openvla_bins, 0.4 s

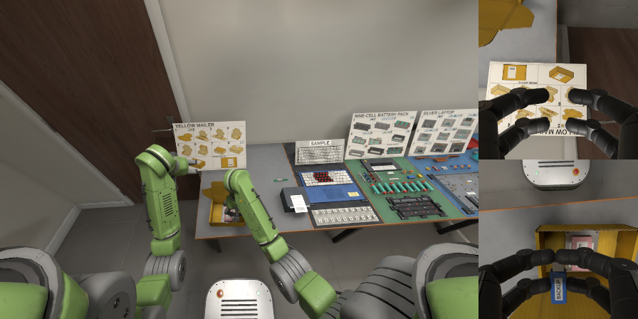R -7 239 730, 0 66 75, -100 1 -1, 0, tips 18 -10 128, 18 5 127, -18 15 130, -18 -15 130. L -232 37 671, -5 12 99, -100 6 -5, 19, tips 19 17 130, 18 -17 130, -18 -17 130, -18 17 130. Base. Camera 817, 0 -66 -75

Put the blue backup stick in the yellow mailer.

128 128 128 128 128 128 0 128 128 128 128 128 128 128 128 128 128 128 128 128 128 128 128 128 128 38 128 128 128 128 128 128 128 128 128 128 128 128 129 141 127
